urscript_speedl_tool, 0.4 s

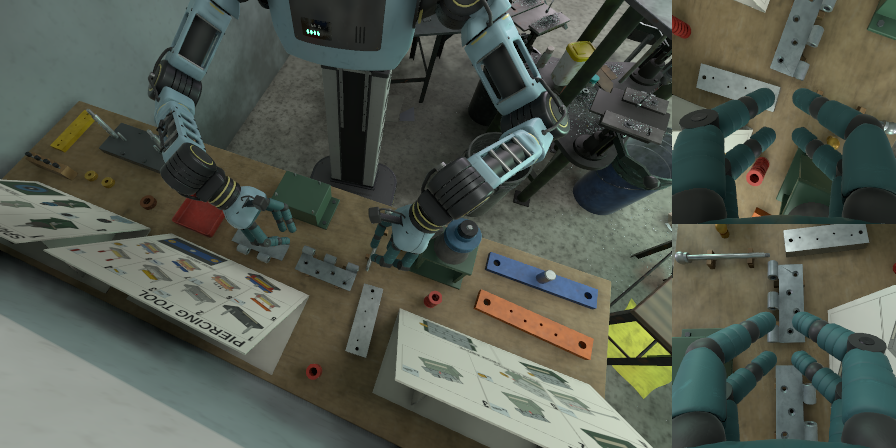R -137 598 250, 59 77 -23, -39 3 -92, 12, tips 19 -14 131, 19 14 131, -19 14 131, -19 -14 131. L 74 582 201, -40 91 -11, 2 13 99, 13, tips 19 14 131, 19 -15 130, -19 -15 130, -19 15 130. Base. Camera 1558, -3 91 41, 100 4 0

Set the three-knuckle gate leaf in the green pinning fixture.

speedl(in_tool([-0.037, 0.017, 0.071, -0.04, -0.12, -0.04]), a=5) # right
rq_move(223) # right
set_thumb([0.000, 0.000, 0.000]) # right
set_index([0.000, 0.000, 0.000]) # right
set_middle([0.000, 0.000, 0.000]) # right
set_ring([0.000, 0.000, 0.000]) # right
speedl(in_tool([0.032, -0.049, 0.141, -0.47, 0.11, 0.49]), a=5) # left
rq_move(223) # left
set_thumb([0.000, 0.000, 0.000]) # left
set_index([0.000, 0.000, 0.000]) # left
set_middle([0.000, 0.000, 0.000]) # left
set_ring([0.000, 0.000, 0.000]) # left
set_base([0.000, 0.000, 0.000])
